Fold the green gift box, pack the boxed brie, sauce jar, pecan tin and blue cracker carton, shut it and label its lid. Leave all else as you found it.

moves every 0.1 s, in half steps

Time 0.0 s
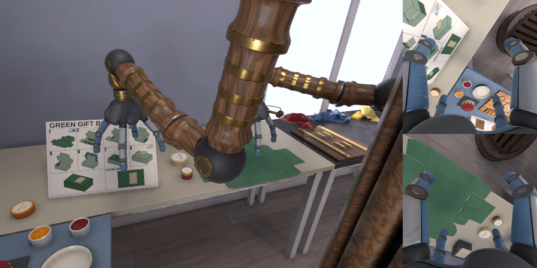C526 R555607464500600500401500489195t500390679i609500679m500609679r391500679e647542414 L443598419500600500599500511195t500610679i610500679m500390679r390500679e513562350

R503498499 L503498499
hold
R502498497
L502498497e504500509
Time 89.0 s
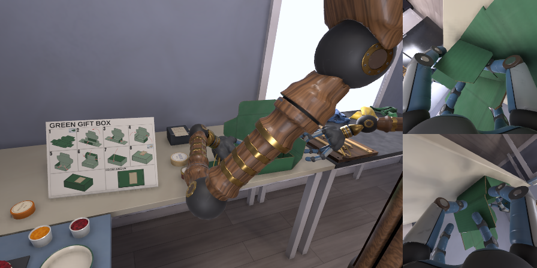C526 R635634498421559520438424481023t500478679i570500679m500520678r421500679e777566434 L557645485578558523445582484056t500546677i585501684m500470679r398498681e508602364

R438492480
R435496480m503509505 Lt500498503
R434500479501500496500m506513506e458548520 Lt500495505i493499501r509499503
R441506480503500489500m509516507 Lt500494505i493499500r511500503
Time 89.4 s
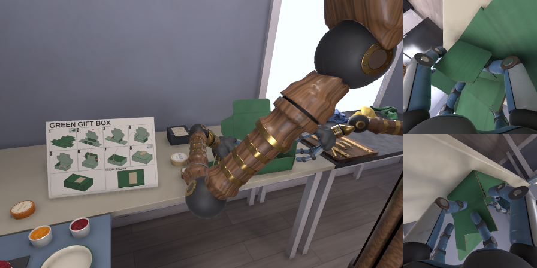C526 R622633494422559520438424481022t500478679i570500679m499519678r421500679e769578435 L556646484578558522444581484051t500541678i585499684m500470679r393496679e508602365

R455510483506500480500m509518507 Lt500499504r512502504
R470510487507500473500m508518507 Lt500506502r511502503
R482512493509500466500 Lt500512499i492498501r510500503
R487514496509500463500i500499500m506518507
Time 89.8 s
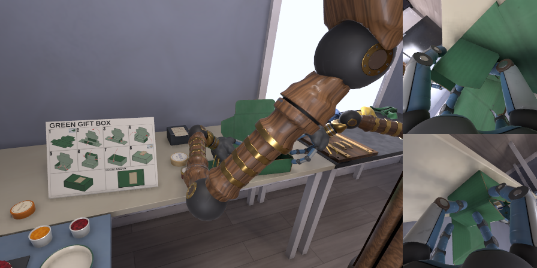C526 R616635492434571523425438477028t500478679i570500679m503525680r421500679e760586438 L556646484578557524445582484050t500539680i585501684m500470679r394499679e508602364

R490512496510500462500m502513505 Lt500506498
R494510497511500463500m497499500 Lt500509500
R494510497511500463500i499498500m496495499e435524551 Lt500512501
R496510499511500463500m497495499e428524552 Lt500515502
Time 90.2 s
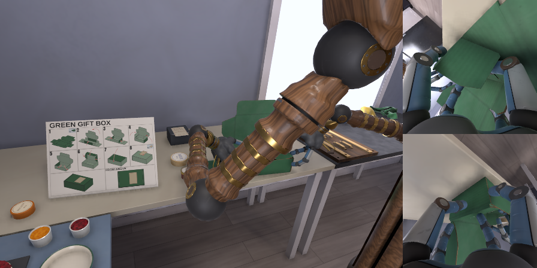C526 R615637492455584529412462473038t500478679i570500679m502535684r421500679e748591449 L556646484578558524445582484053t500542677i585501684m500470679r397500680e508602364

R496512499510500462500i498499499m498498499e425520555 Lt500516503i492498501r507498502
R497518497510500462500 Lt500517504i491498500r504498501
R497520497511500463500i498501500m499499500
R499520499510502467500
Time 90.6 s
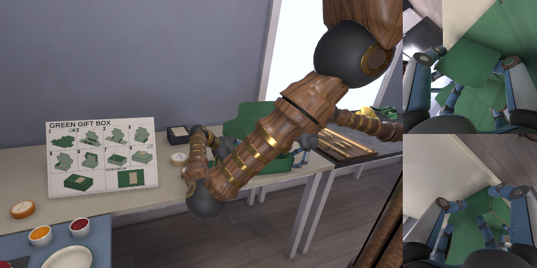C526 R615640492478591536405488471037t500478679i569499678m499534683r421499679e733595460 L556646484578558523445582484054t500544677i584502684m500470679r400499681e508602364

R499516499509502475500i501501501r499501499
R501510499504500484500r498501499
Rm500499500r499502499
Rm499499500r501502500
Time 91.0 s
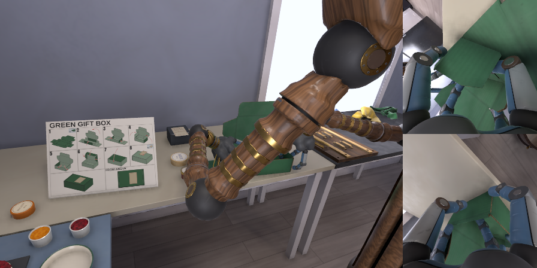C526 R615641492488591540404499472037t500478679i570500679m498534683r419500678e726596463 L556646484578558524445582484054t500544677i584502684m500470679r400499681e508602364

Rr502502501
Rm498499500r503501502
Rt500511500m503491496r504501502
R503506500m503490499r505500502
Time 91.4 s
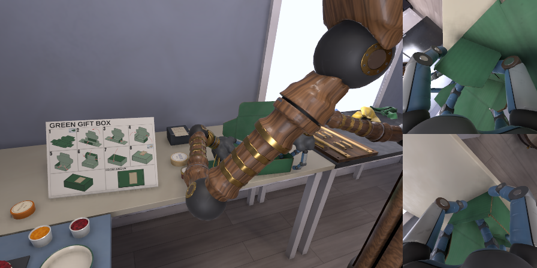C526 R615641492488591540404500472035t500480679i570500679m497534684r419500679e725596463 L556646484578558524445582484054t500544677i584502684m500470679r400499681e508602364

Rt500511500r506500502
Rr506500501
Rr506501500
Rr505502498
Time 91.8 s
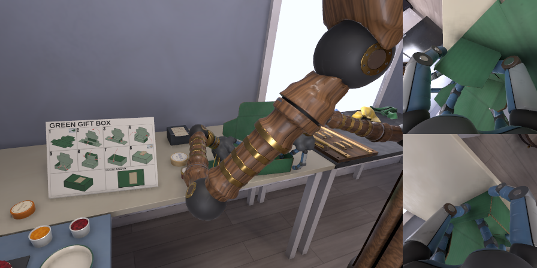C526 R614641492488591540404499472022t500490679i570500679m498532685r420499680e725596463 L556646484578558524445582484054t500544677i584502684m500470679r400499681e508602364

Rr503503498
hold
hold
hold
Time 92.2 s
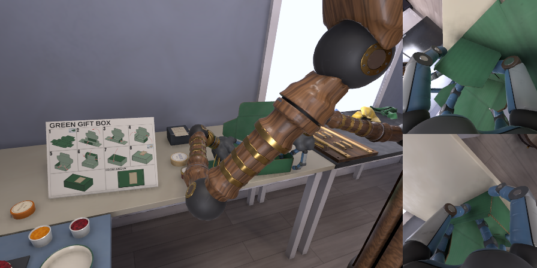C526 R614641492488591540404499472021t500491679i570500679m498531685r421500678e725596463 L556646484578558524445582484054t500544677i584502684m500470679r400499681e508602364

R506510500
R506514500r499499502
R504518501
R506522503r502499503
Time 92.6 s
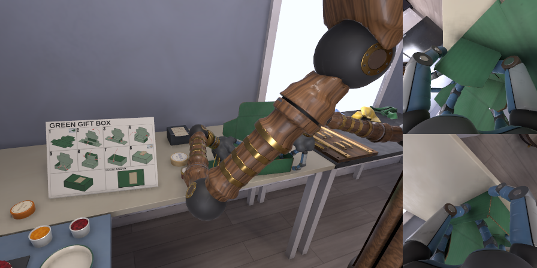C526 R614642491487590541404499472020t500490679i570500679m497530684r417499679e726596463 L556646484578558524445582484054t500544677i584502684m500470679r400499681e508602364

R507526504r505500503
R507528504r509500503
R507530504r514501502
R508532506
